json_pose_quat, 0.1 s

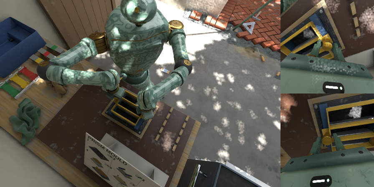R 427 -208 117, 1 1 -100, 65 76 1, 40. L 560 -74 121, 0 0 -100, 100 4 0, 39. Base. Camera 743 -165 815, -40 13 -91, 25 97 3
{"right": {"position": [0.427, -0.208, 0.117], "rotation": [0.001, 0.347, 0.938, 0.006], "gripper": 0.040}, "left": {"position": [0.560, -0.074, 0.121], "rotation": [0.000, -0.693, -0.721, 0.002], "gripper": 0.039}, "base": [0.000, 0.000, 0.000]}

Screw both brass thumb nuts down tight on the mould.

{"right": {"position": [0.427, -0.208, 0.116], "rotation": [-0.001, 0.128, 0.992, 0.006]}, "left": {"rotation": [0.000, -0.511, -0.860, 0.001]}}
